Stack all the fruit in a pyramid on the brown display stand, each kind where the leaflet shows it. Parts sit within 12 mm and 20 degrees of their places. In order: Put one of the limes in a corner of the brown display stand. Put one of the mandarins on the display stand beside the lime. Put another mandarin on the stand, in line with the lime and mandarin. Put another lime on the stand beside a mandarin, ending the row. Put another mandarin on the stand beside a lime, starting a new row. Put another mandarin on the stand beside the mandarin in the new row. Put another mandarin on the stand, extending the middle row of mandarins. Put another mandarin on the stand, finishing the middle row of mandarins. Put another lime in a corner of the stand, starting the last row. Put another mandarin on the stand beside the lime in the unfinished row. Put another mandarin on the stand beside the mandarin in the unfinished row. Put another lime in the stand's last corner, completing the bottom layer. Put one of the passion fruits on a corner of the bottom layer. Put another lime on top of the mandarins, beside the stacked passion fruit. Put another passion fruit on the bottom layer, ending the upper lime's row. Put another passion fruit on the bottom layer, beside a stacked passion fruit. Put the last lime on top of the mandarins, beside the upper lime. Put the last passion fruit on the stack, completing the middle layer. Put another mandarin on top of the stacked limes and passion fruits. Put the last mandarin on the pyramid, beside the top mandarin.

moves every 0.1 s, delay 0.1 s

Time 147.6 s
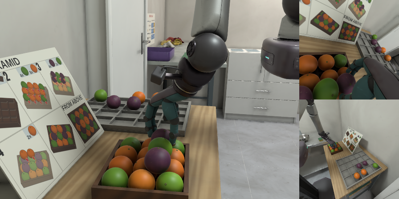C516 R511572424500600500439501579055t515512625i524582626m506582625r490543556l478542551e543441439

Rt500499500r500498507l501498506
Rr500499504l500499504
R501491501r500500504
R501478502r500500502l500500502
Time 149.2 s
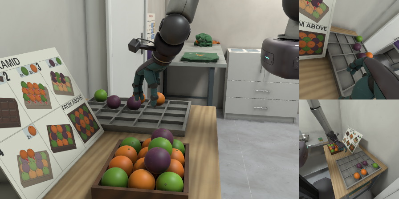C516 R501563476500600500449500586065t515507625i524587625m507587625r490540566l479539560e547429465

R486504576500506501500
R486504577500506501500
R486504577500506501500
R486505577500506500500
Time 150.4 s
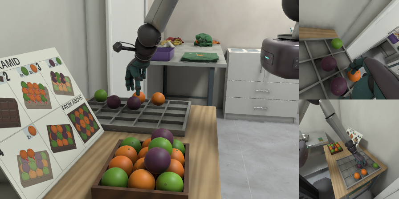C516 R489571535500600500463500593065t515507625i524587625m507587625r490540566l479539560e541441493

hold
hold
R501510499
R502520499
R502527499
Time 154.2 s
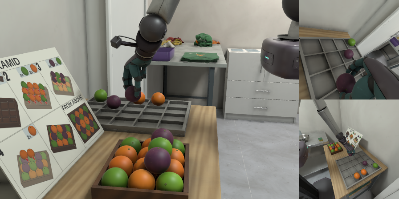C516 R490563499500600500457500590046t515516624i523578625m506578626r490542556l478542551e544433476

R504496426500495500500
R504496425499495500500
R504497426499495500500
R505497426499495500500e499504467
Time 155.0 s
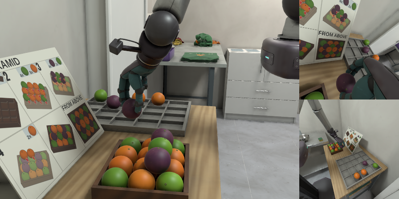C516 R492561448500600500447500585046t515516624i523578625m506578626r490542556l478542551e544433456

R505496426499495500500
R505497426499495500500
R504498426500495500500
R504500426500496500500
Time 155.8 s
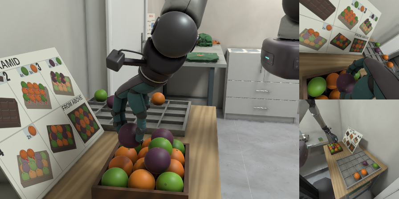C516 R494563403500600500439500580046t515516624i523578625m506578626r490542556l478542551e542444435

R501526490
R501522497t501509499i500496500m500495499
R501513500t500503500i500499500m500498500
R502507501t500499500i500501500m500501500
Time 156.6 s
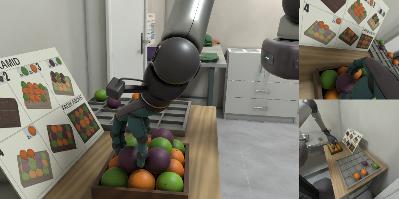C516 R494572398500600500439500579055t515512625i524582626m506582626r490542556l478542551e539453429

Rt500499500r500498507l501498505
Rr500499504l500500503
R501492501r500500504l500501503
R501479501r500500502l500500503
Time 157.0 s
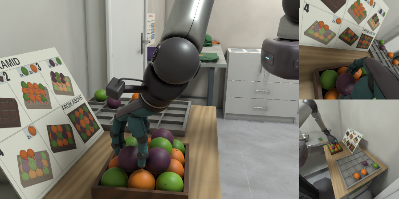C516 R494572398500600500439500579059t515509625i524584626m506584626r490541562l478540556e539453429

R498468512t500497500i500503500m500503500r500500502l500500502
R494465531r500500502
R489472551r500500502l501499501
R485483564500501500500r500499501e502474535
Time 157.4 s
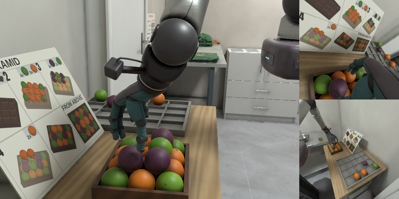C516 R493564403500600500439500579064t515507625i524586626m506587626r490541565l478540558e541447433

R483493570
R483498572500502500500
R484501573
R483502574500502500500
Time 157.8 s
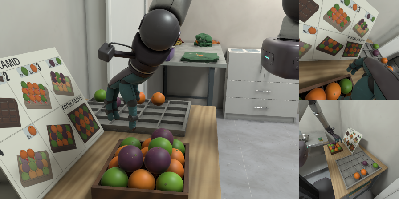C516 R487561424500600500440500580065t515507625i524587626m506587626r490540566l479539559e541440444

R484503574500502500500
R483502574500502500500
R483502574500502500500
R483502574500502500500e497499530
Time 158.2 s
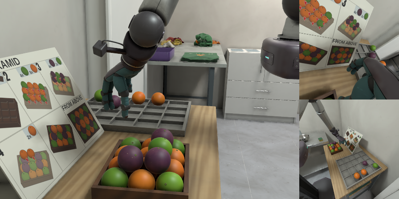C516 R482562448500600500442500581065t515507625i524587626m506587626r490540566l479539559e540438456

R483503573
R483503573500502501500
R483502573500502501500
R483502574500503500500
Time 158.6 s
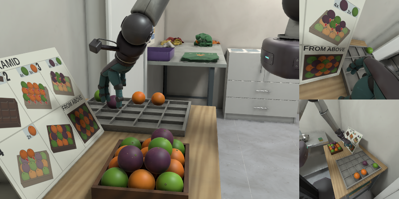C516 R476563471500600500443500582065t515507625i524587626m506587626r490540566l479539559e539437466

R483502574
R483502574500502500500
R483503574500502501500
R483503574500502501500
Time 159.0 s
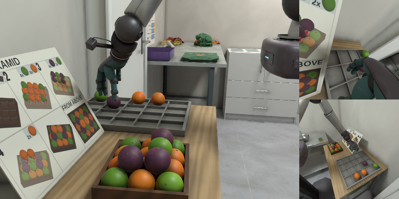C516 R470564494501600500445501584065t515507625i524587626m506587626r490540566l479539559e538440477

R483503574501502501500
R483502573500502501500
R483502573501502500500e499521537
R483502573500502500500e500524539
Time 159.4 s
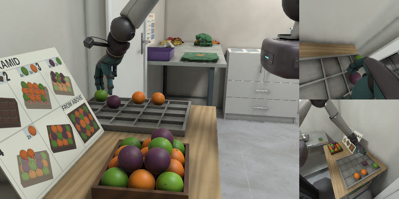C516 R464565517500600500447500585065t515507625i524587626m506587626r490540566l479539559e537444490

R483502573
R483502573500502501500
R483504572
R484506570500502501500
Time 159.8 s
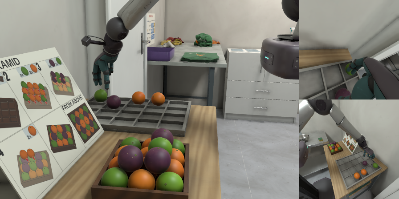C516 R459566540501600500449501586065t515507625i524587626m506587626r490540566l479539559e538452503

R487509562
R490511548
R494510532
R497507516
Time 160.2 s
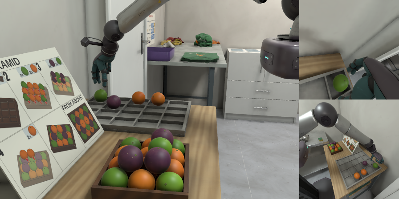C516 R454569559500600499450501587065t515507625i524587626m506587626r490540566l479539559e539464515

hold
hold
hold
hold
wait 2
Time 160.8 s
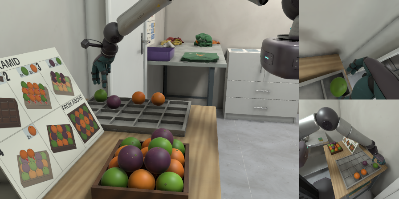C516 R454571562500600500450500587065t515507625i524587626m506587626r490540566l479539559e539468517

R501499499
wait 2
R501509499
R501519498
R501527498
R501527499t500504500i500496500m500495500
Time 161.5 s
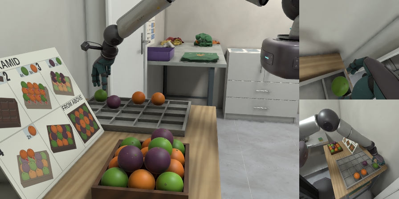C516 R454574562500600500450500587065t515507625i524587626m506587626r490540566l479539559e539470517

R501521500
R501516499t500504500i500496500e494513496
Rt500504500i500499500m500498499
R501504499t500501500i500499500m500500499
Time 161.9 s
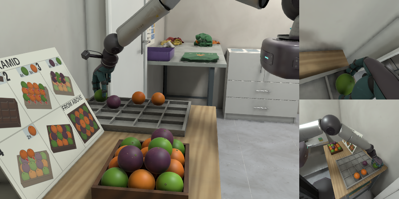C516 R453581562500600499450501587056t515511625i524583626m506582626r490540566l479539559e537475517

Rt500503500i500498500m500498500
Rt500505500i500494500m500494500
Rt500511500i500488500m500488500
Rt500501500i500500499m500499500
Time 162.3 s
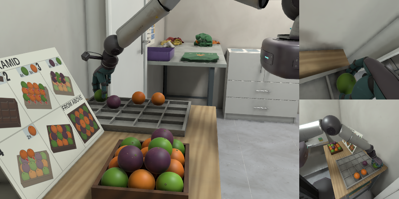C516 R453582562500600500450500587050t515513625i524579626m506579625r490540566l479539559e536476516

Rt500506499i500501499m500500499r500500499l500500499
Rt501512498i499500499m500499498r500500497l500500497
Ri499497500m500496499l501500497
R501498500t500511499i499493500m500492499r500500497
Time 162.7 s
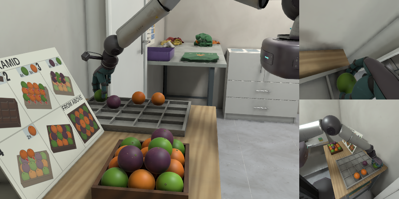C516 R453582562500600500450500587048t516516624i524580625m506580625r490540564l479539557e536476516

R501491500r500500497l501501498
R501483499l500500498
R501470499r500500497l500500498
R501461499r500500497l500500498
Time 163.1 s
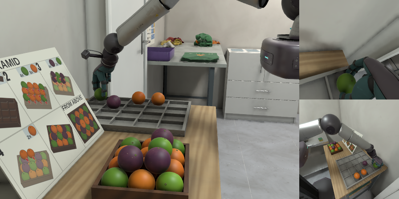C516 R453579562500600500450500587047t515515625i523578625m506578625r490540561l479540555e537475516

R501457500
R501460500t500512498r500501498l500501498
R501472500
hold
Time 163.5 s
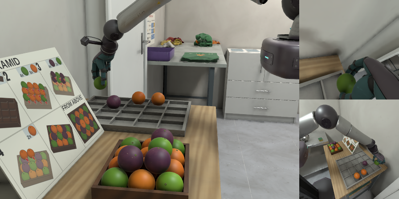C516 R453567562500600500450500587047t515516624i523578625m506578625r490540558l479540552e540466517

R501494499r500501499l500501499
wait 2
Rr499501499
R503499493
R507498481
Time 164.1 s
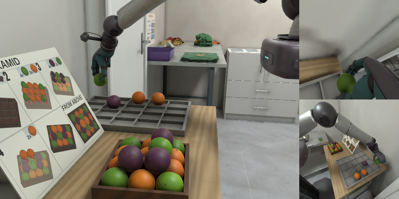C516 R453565562500600500450500587047t515516624i523578625m506578625r490541557l478541551e541464517

R511497464
R516496448e494469468
R519496437500499500500
R521496431
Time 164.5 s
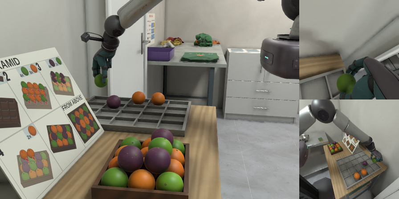C516 R456565553500600500450500587047t515516624i523578625m506578625r490542556l478541551e540458512

R522497430500498500500
R522497430
R522497429500498499500
R522496429500498499500
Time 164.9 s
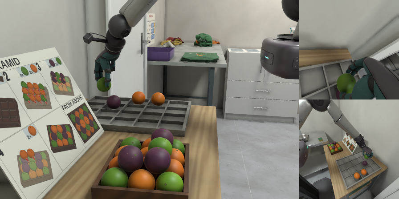C516 R462564531500600500449500586047t515516624i523578625m506578625r490542556l478541551e539447498

R522496429500498499500
R522497430500498500500e502483459
R521497430500498500500
R522497430500497500500
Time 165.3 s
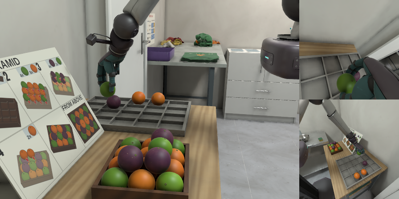C516 R468563508500600500447500585047t515516624i523578625m506578625r490542556l478541551e539440486

R522497430
R522496430500498500500
R522497430500498500500
R521496430500498500500
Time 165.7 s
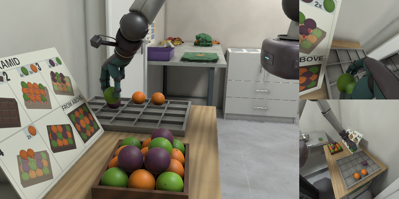C516 R475562486500600500445500583047t515516624i523578625m506578625r490542556l478541551e540437474

R522497430499497499500
R521497430
R522497430500498499500e503499467
R522497430500498500500e503501465
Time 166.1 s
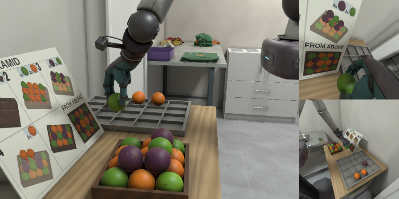C516 R481561463500600500443500582047t515516624i523578625m506578625r490542556l478541551e542435464

R522497430500498500500
R522497430500498500500
R521497430500498500500
R522499431500498500500t501511499r500501499
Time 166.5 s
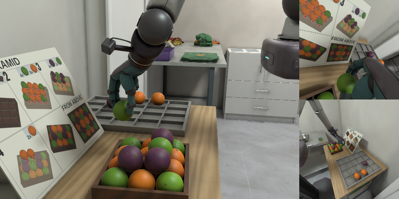C516 R487560441500600500441500581047t515516624i523578625m506578625r490542556l478541551e543435453

R520503434
R519510440499498500500
R515518454
R510525470
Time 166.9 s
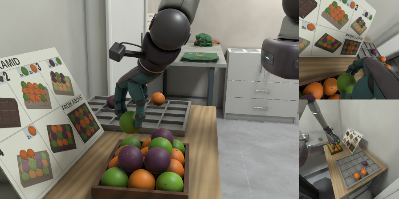C516 R493561420500600501439500580047t515516624i523578625m506578625r490543556l478541551e542439443

R506527486
R503524495
R502517499t501506499i500498499m500497499e496513490
R501510500t500499500i500499500m500499500
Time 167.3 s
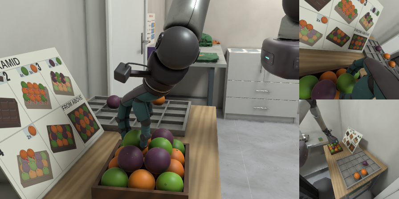C516 R496570412500600500439500579047t515516624i523578625m506578625r490543556l478541551e540446437

Rt500498500i500502500m500502500
Rt500496500i500504500m500504500
Rt500495500i500506500m500506500r500499502l500499502
Rr500497503l501497503
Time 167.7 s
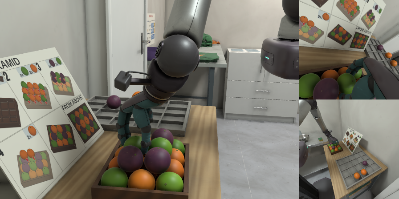C516 R496572412500600500439500579052t515513624i523580625m506581625r490543556l478541551e539448435

Rt500498500i500502500m500502500r500498506l501498505
Rr500499504
Rm500499500
Rr500500502l500500502
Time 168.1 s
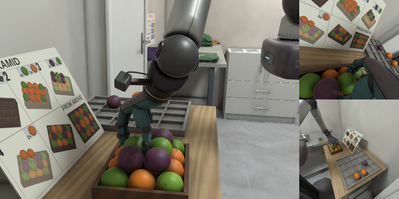C516 R496572411500600500439500579060t515510624i523584625m506585625r490540561l479539556e539448435

R501499502r500500502
R502499503r500500502l500500502
Rr500500502
Rr500500502l501500502
R501499501r500500502
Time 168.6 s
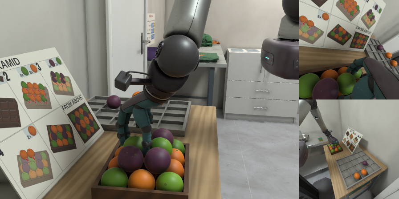C516 R496572412500600500439500579059t515509624i523584625m506584625r490540564l478539558e540448435

hold
hold
R501486501
R500473505t500497500i500503500m500503500
R497465520500501500500
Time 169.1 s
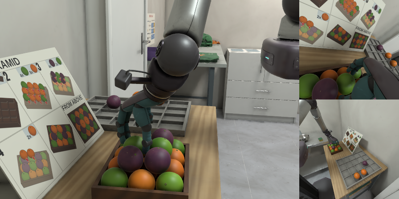C516 R496572412500600500439500579059t515509624i523584625m506584625r490540566l479539560e540447436

R493468539500502500500
R490478557500503500500
R487488566500503500500
R487497571500504500500
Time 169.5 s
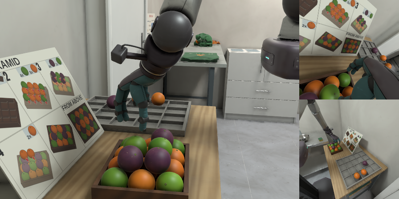C516 R493562424500600500440500580065t515507624i523587625m507587625r490540566l479539560e542439444

R486501572500504500500e499492529
R486503573500505500500
R486503573500505500500
R486503573500505500500
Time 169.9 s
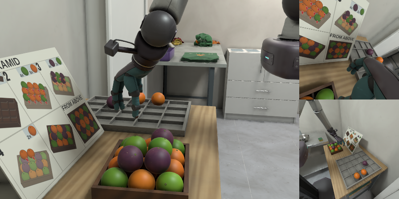C516 R488562446500600500444500583065t515507624i523587625m507587625r490540566l479539560e543435454

R487503572500505500500
R487503572500505500500
R487504572501505500500
R486504573501506501500
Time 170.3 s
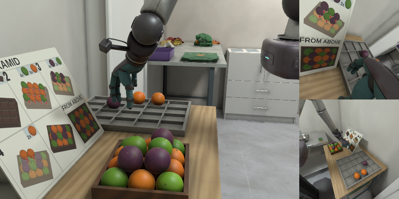C516 R484563469501600500449501586065t515507624i523587625m507587625r490540566l479539560e541435464

R486504573500506501500
R486503573500505501500
R486503573500505500500
R486503573500505500500e495512531
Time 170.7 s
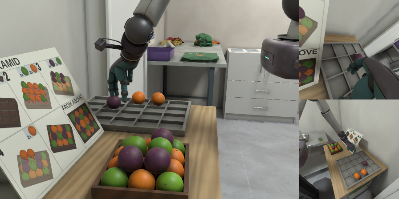C516 R479565492500600500454500589065t515507624i523587625m507587625r490540566l479539560e540437474

R486504572500505500500
R486503572500505501500
R487504572500504501500
R487505570500504501500
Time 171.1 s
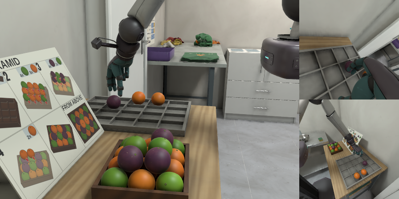C516 R474566515500600500459501591065t515507624i523587625m507587625r490540566l479539560e539441485

R488508566501504500500
R490510553
R493512539
R496510522500501501500
